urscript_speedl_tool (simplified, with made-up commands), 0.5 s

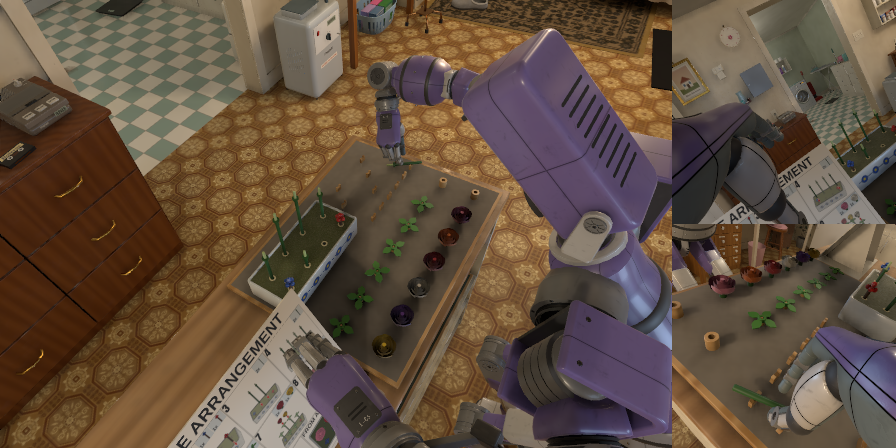R 125 856 906, 30 95 3, -26 11 -96, 9, tips 15 30 125, 15 65 126, 6 43 74, -10 40 66. L -35 557 191, -23 88 42, 60 47 -65, 96, tips 15 12 123, 21 -106 124, 4 -106 125, -13 -107 122. Base. Camera 909, -5 78 62, 100 7 0

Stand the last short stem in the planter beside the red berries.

right: speedl(in_tool([-0.007, 0.007, 0.040, 0.00, 0.02, -0.03]), a=5)
right: rq_move(231)
right: set_thumb([0.000, 0.000, 0.000])
right: set_index([0.000, 0.000, 0.000])
right: set_middle([0.000, 0.000, 0.000])
right: set_ring([0.000, 0.000, 0.000])
left: speedl(in_tool([0.000, 0.000, 0.000, 0.00, 0.00, 0.00]), a=5)
left: rq_move(0)
left: set_thumb([0.000, 0.000, 0.000])
left: set_index([0.000, 0.000, 0.000])
left: set_middle([0.000, 0.000, 0.000])
left: set_ring([0.000, 0.000, 0.000])
set_base([0.000, 0.000, 0.000])
